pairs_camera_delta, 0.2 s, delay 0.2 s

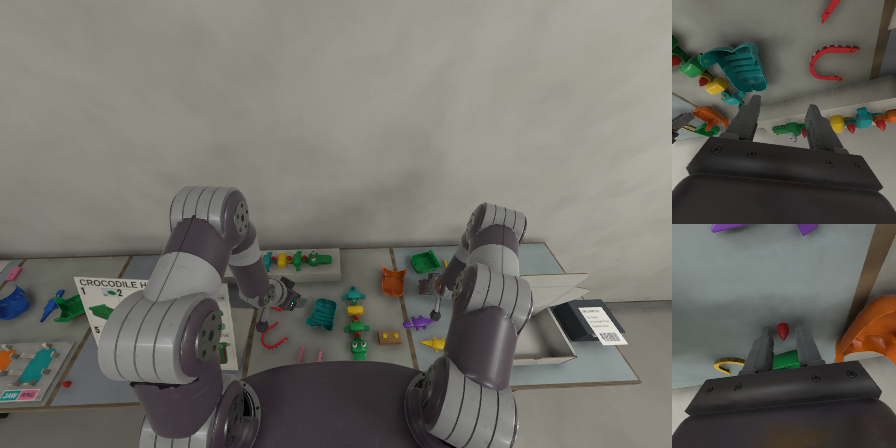R 328 237 951, 2 28 96, -100 -4 4, 33. L -131 224 811, 22 32 92, -84 -41 35, 63. Base. Head -2 49. Camera 892, 0 -65 -76

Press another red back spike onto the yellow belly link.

R: position x=+0 y=+2 z=+2 rotation rx=-0.1 ry=-0.1 rz=+0.1 | L: position x=+1 y=-1 z=+1 | base forward=+0 left=+0 turn_left=+0.0
